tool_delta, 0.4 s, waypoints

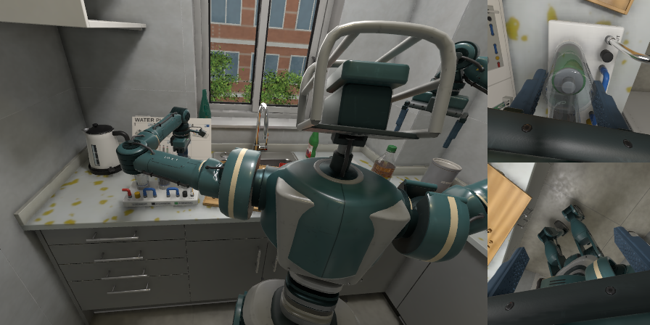R 520 226 604, 0 100 0, 74 0 -67, 110. L -231 516 881, 0 100 0, -3 0 -100, 58. Base. Camera 686, 3 50 87, 100 -7 0

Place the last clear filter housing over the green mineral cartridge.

R500501500500500500500 L504502501500499600489 B500500500
